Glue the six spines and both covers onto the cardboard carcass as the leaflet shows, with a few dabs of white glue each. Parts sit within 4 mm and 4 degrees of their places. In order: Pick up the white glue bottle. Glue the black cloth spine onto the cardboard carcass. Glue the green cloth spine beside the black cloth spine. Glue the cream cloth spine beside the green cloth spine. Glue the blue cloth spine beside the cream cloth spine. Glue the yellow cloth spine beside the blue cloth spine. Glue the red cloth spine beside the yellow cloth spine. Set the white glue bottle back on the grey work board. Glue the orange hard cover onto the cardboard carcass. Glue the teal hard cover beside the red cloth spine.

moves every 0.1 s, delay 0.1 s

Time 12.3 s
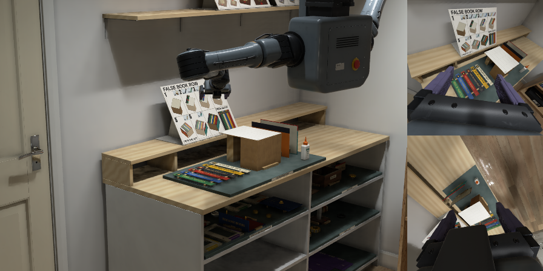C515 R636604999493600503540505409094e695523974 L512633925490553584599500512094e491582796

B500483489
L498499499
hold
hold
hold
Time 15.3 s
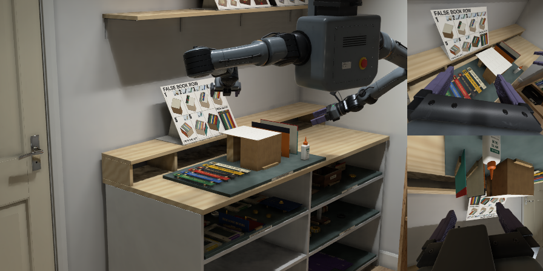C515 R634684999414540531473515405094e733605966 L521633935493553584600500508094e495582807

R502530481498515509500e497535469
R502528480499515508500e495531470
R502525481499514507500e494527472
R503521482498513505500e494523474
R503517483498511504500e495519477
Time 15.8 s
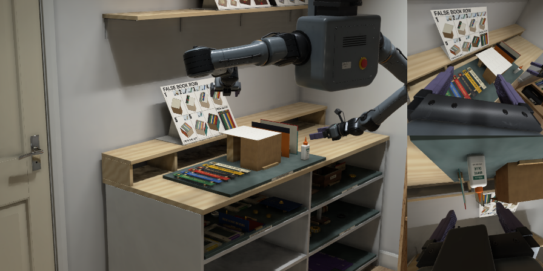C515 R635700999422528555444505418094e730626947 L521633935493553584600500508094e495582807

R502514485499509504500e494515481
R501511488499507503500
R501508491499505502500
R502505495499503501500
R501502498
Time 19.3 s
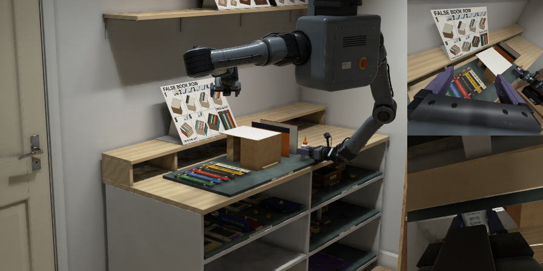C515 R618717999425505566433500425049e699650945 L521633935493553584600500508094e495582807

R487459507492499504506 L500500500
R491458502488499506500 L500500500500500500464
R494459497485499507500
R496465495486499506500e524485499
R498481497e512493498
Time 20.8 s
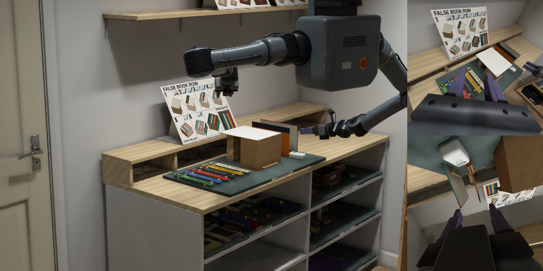C515 R625695999426521563434490426071e725633943 L521633935493553584600500508042e495582807

R523525487503499494500
R516519491501500496500
R508510496
R502503499500500499500
hold
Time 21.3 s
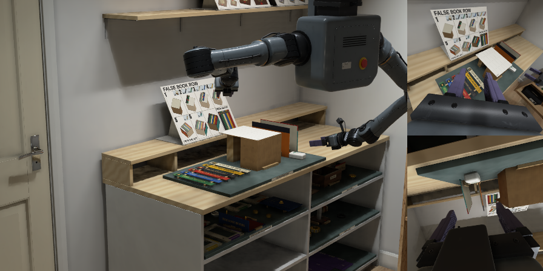C515 R636706999427526564434499425094e728632940 L521633935493553584600500508042e495582807

R500500500
hold
hold
hold
R501501500
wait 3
R491504507497499496472
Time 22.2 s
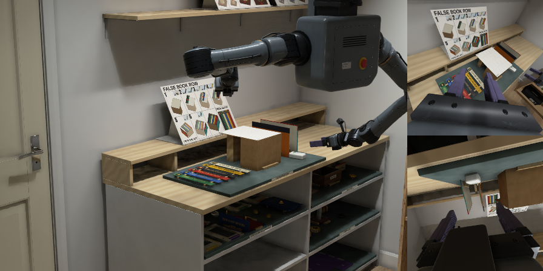C515 R636707999427526564434500425094e728632940 L521633935493553584600500508042e495582807

R481509514494497492500
R474512521492496490500
R472516521490495487500
R471516522490495486500
R473515522490495486500
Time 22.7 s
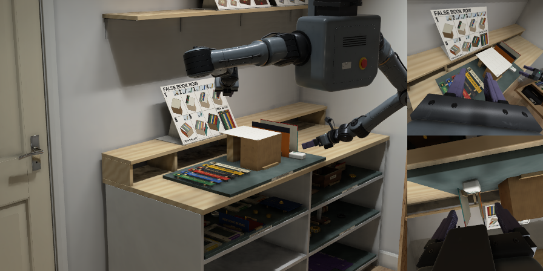C515 R625712999429544555439501421081e722633951 L521633935493553584600500508042e495582807

R477516517491496489500
R483516513493497492500
R490518506496498495500
R496518503498499497500
R499519500
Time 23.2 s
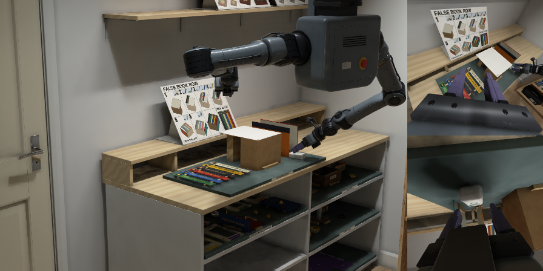C515 R614721999436563544444500417066e710637962 L521632936493553584600500508042e495582807

R500517500
R500510499
hold
R500500501
R500500500500500500474
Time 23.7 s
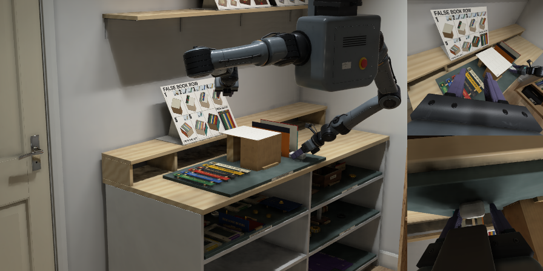C515 R614728999436564543444500417066e705639962 L521633935493553584600500508042e495582807

hold
hold
hold
hold
hold
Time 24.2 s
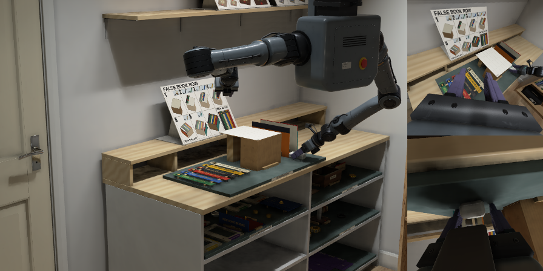C515 R614728999436564543444500417050e705639962 L521633935493553584600500508042e495582807

hold
hold
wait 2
R502496498500496500500
R504493496500492500500
R506495493500487500500
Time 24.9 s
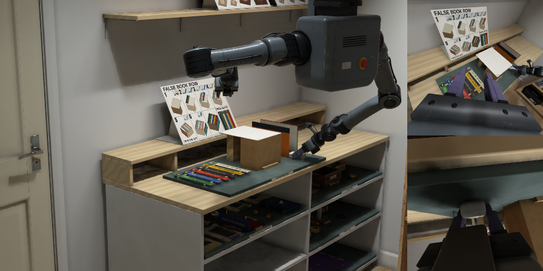C515 R614728999436564542446500416047e706638963 L521633935493553584600500508042e495582807

R507499490500484500500e506490508
R508500486499482500500
R508501485499481501500
R507502483499479501500
R506502480498478500500
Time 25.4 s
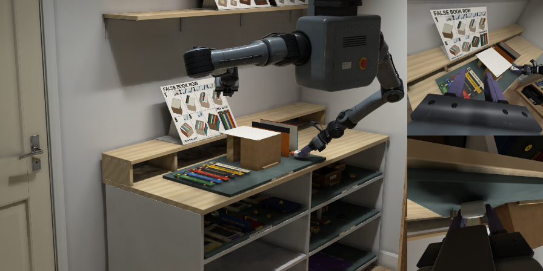C515 R620726999427564525469502405048e710633968 L521633936493553584600500508042e495582807

R505502477498478500500
R504503474498477501500
R510499492500483500500
R511499495500485500500
R507503495499490500500
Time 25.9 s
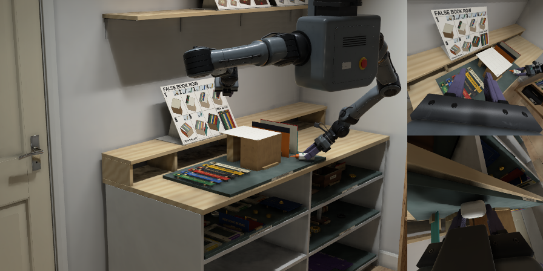C515 R625726999423564497504501400048e707627975 L521633935493553584600500508042e495582807

R503506497500495500518
R501505499
R501502500500499500500
hold
hold
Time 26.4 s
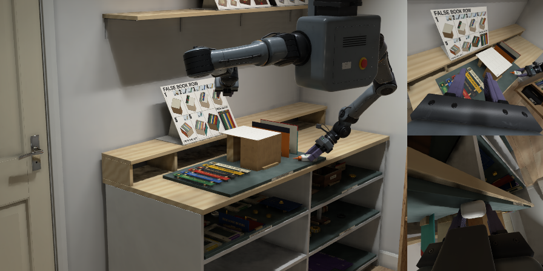C515 R627728999424564489515500401048e703627978 L521633935493553584600500508042e495582807

hold
hold
hold
R500500500501500494500
R499501500502500489500
R499501501502500486500
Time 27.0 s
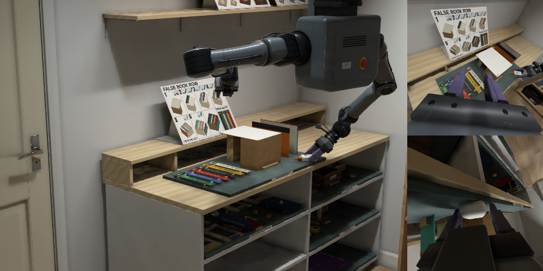C515 R627728999427567489515500401066e704626978 L521633935493553584600500508042e495582807

R500501500502500483500
R500500500502500482500
R500500500502500482500
R500500500503500482500
R500500500503500483500
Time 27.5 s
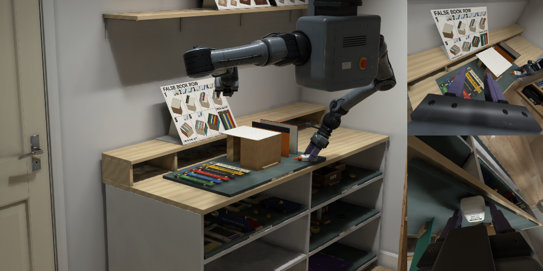C515 R627729999451587492515500401066e703623982 L521633935493553584600500508042e495582807

R501500500502500483500
R500499500502500482500
R500499500503500482500
R500499500503500483500
R501499500502500485500
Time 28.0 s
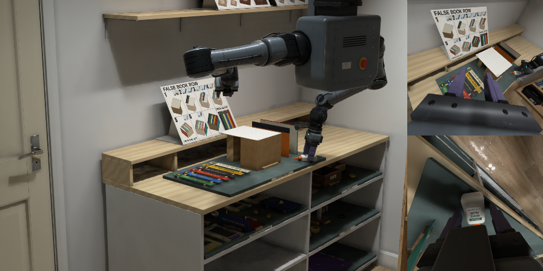C515 R627728999482598498514500401066e694623987 L521633936493553584600500508042e495582807

R500498501502499488500
hold
R500500499500500498500
hold
hold
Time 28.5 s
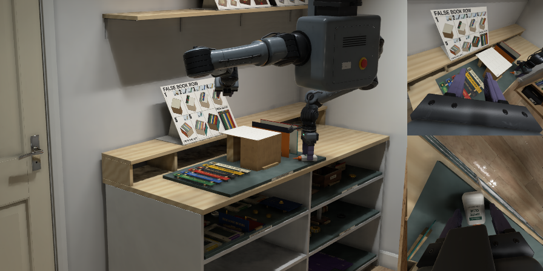C515 R627728999500600500515500401066e685623989 L521633935493553584600500508042e495582807

R499503501500501500500
R499506501500503500500
R499507501500503500500
R500507501500502500500
hold
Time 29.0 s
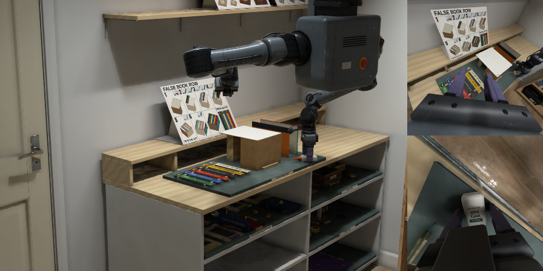C515 R627730999500600500512500401066e684624988 L521633935493553584600500508042e495582807

R500501500500501500500
R500500500500501500474
R500500500
hold
hold
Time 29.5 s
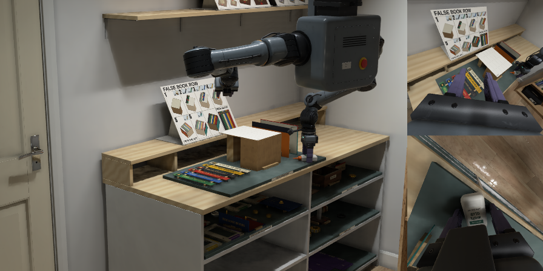C515 R627731999500600500510500401066e683625988 L521633935493553584600500508042e495582807

hold
hold
hold
hold
R500485500
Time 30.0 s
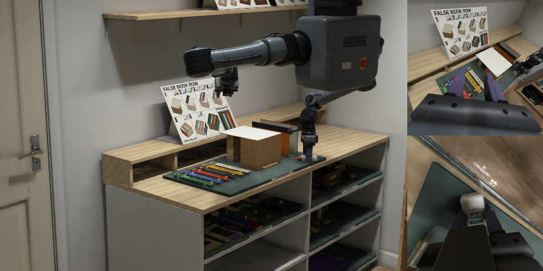C515 R627731999500600500510500401043e683625988 L521633935493553584600500508042e495582807

R500468500
R500455502
R500449501
R499447500499501501500
R498450500499502504500
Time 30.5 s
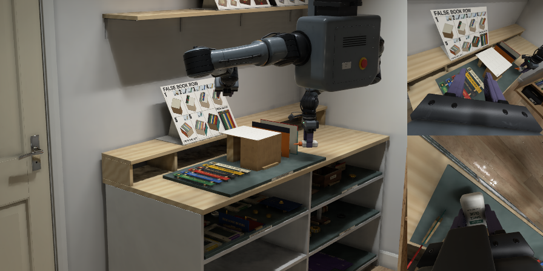C515 R627707999499600501510501400043e691616992 L521632935493553584600500508042e495582807

R496465500500506509500
R494483500500509513500
R493493500500510515500
R493494501501511516500
R493493501501511516500
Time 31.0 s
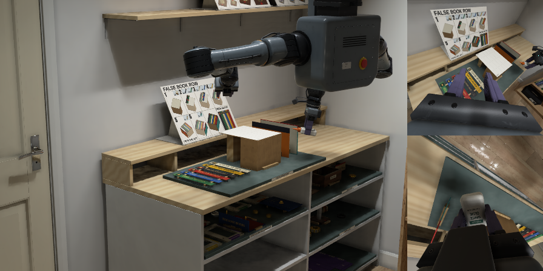C515 R624696999479598503495502400043e702611990 L521633935493553584600500508042e495582807

R493493501501510516500
R493493502501510516500
R494493502501510516500
R494493502501510517500
R494493502501511517500
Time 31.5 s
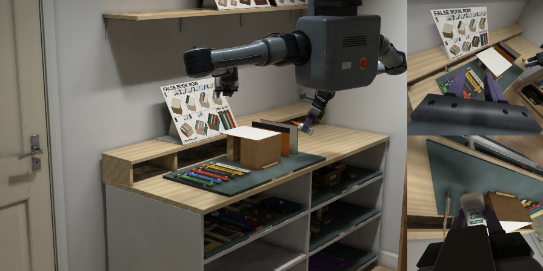C515 R620693999452587511475499403043e716606984 L521633935493553584600500508042e495582807

R495493502501511516500
R495492502501511516500
R495492502501511516500
R495492502501510516500
R495493502501510516500e505499495
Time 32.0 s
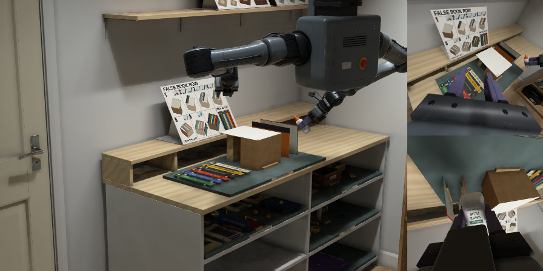C515 R617688999430567526456488411043e725602978 L521633935493553584600500508042e495582807

R496493503501511515500e504502495
R496491503501511515500
R496492502501510516500
R496492502501510516500
R496492502501511516500
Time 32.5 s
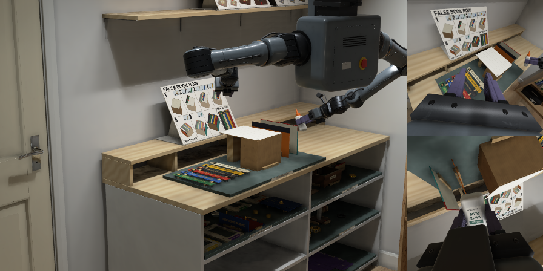C515 R615684999421546540445476420043e726604975 L521633935493553584600500508042e495582807

R497491503501511516500
R497492502501511516500
R497492502501511515500
R497493502498510516500
R499496502483510521500
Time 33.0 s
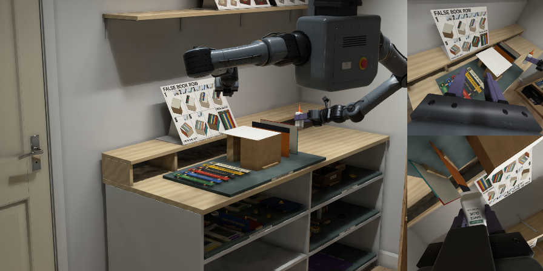C515 R613679999421521557440459432043e725616968 L521633935493553584600500508042e495582807

R500498501468510527500
R500500500462509529500
R499500499461508530500
R500499500461508530500
R500500500461509530500
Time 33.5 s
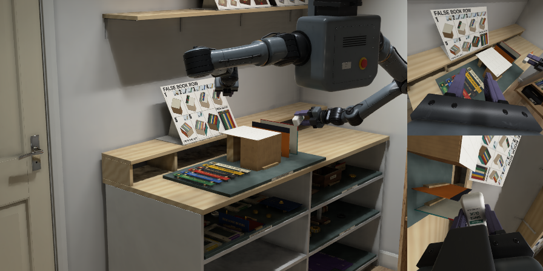C515 R613679999422517560469406486043e725622963 L521633935493553584600500508042e495582807

R500500500460509530500
R500500500460509530500
R500500500461509530500
R497499500463508528500
R482496505471506518500
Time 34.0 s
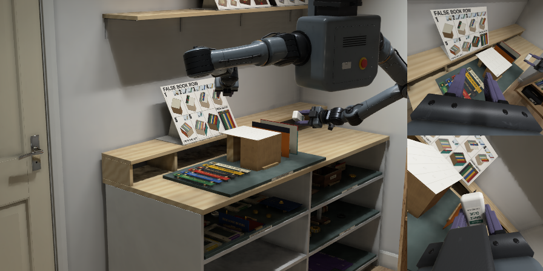C515 R613679999422518560527423558043e726626957 L521633935493553584600500508042e495582807

R466493512480504507500
R457491515483503502500
R455492514483503501500
R455492513482504501500
R454491513482503501500
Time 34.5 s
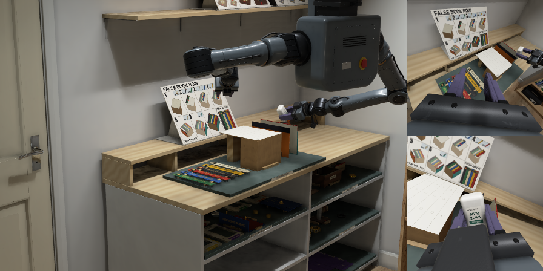C515 R593675999424531558541455579043e715634960 L521633935493553584600500508042e495582807

R454490514483503501500
R455491514483503501500
R454491513482503501500
R454491513483503501500
R453496514484503501500
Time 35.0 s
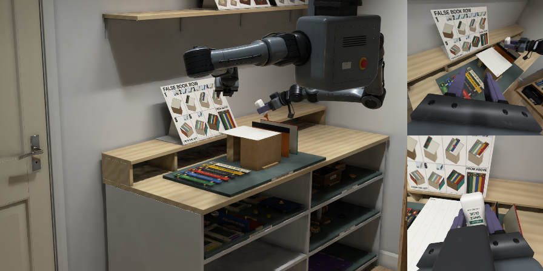C515 R567670999427548549547484587043e690641970 L521633935493553584600500508042e495582807

R454503513486503501500
R462511510492502501500
R473518506
R487514503500500500500
hold
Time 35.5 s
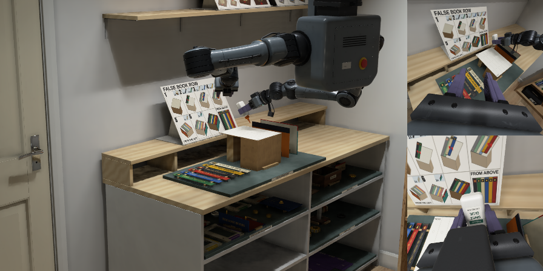C515 R546675999428554542550500586043e663640975 L521633935493553584600500508042e495582807

R501500501
hold
hold
L500502501
L501507502
L501514503500501499500
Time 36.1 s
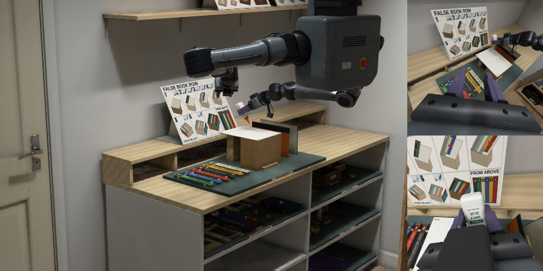C515 R546676999428554543550500586043e662640975 L521633936493553584600500508042e495582807

L501521503
L501527503501501499500e500514504
L501532502e501518503
L500534500e502519503
L500532498500499501500e503519502
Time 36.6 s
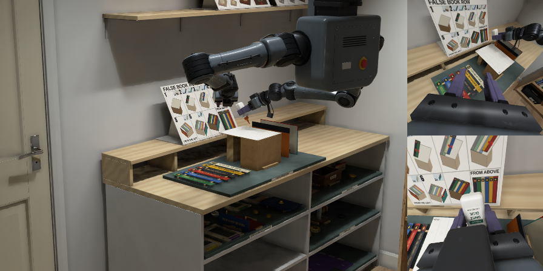C515 R546676999428554543551500586043e662640975 L521646937495553585600498506042e495588809

L499529496
L500524495500499501500
L499515496
L500507498
L500502500
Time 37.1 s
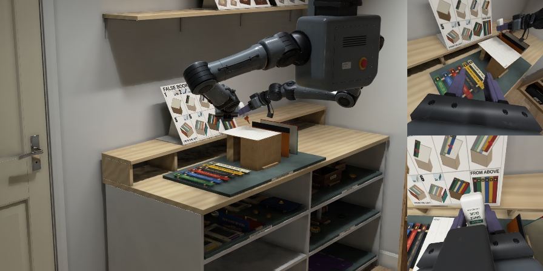C515 R546676999428554543550500586043e662640975 L521660935494553585600500508042e496596810

hold
hold
R500509501
R500516502
R500511500
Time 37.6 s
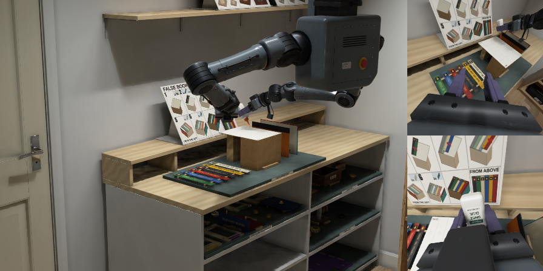C515 R546678999428554543550500586043e662641975 L521660935493553585600500508042e496596810

R499502499
R494492493500499500500
R488487486500498500500e498498502
R487497486500498500500
R490510490
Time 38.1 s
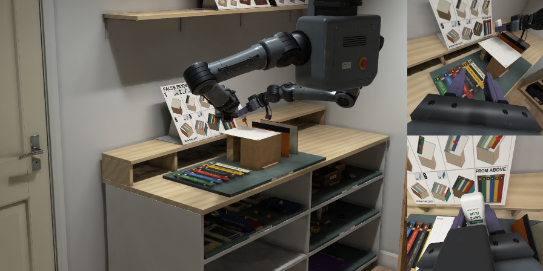C515 R542677999427554541549499587043e661641975 L521660935493553585600500508042e496596810

R495510493
R498502496
R494492493500498500500
R488487487500497500500 L500500500
R487497486
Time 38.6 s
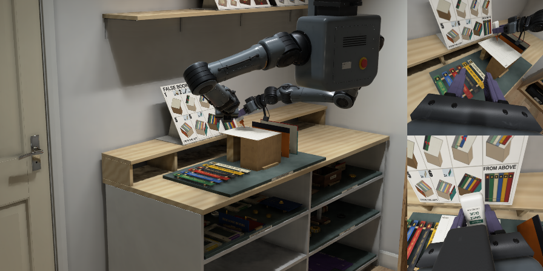C515 R538677999426554539546500589043e658641974 L521660935493553585600500508042e496596810

R490511488
R495511493
R498501497
R494491493500498500500
R488487486500497500500
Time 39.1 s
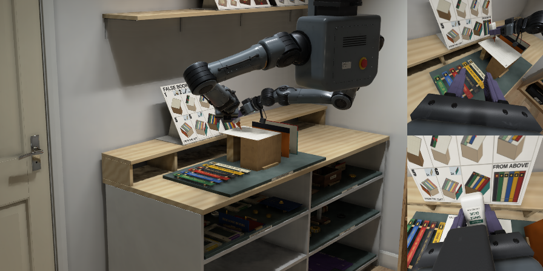C515 R535679999425554539546500589043e657642972 L521660935493553585600500508042e496596810

R487497486
R490511489
R495511493
R498502497500499501500
R493491493500498500500
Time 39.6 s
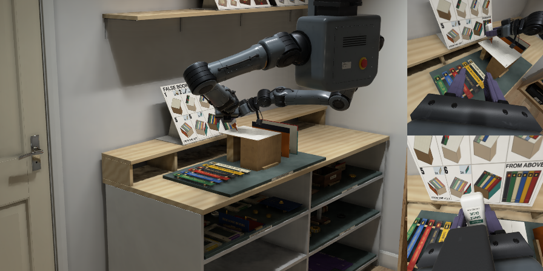C515 R529680999424554536543500590043e654643970 L521660935493553585600500508042e496596810

R488487487500497500500
R487497485
R491511489
R495511494
R497501497
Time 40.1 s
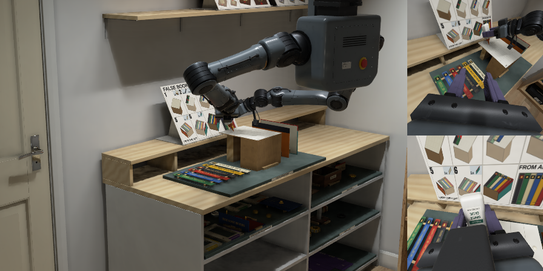C515 R524680999423554534541500591043e651643969 L521660935493553585600500508042e496596810

R494492493500499500500
R488488486500497500500
R487497485
R490509489
R495510493
